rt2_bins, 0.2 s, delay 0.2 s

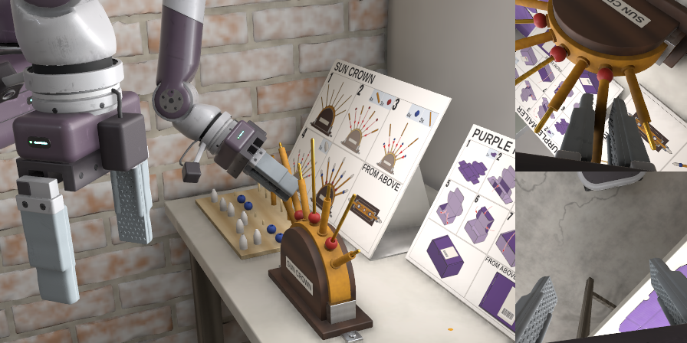R 334 -104 1074, 0 0 -100, 0 100 0, 94. L 285 447 918, 78 9 -62, -54 60 -59, 18. Base. Camera 653 -516 1317, -37 86 -34, 92 38 -5

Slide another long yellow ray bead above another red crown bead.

0 128 128 128 128 128 128 0 115 120 132 128 128 128 206 128 128 128
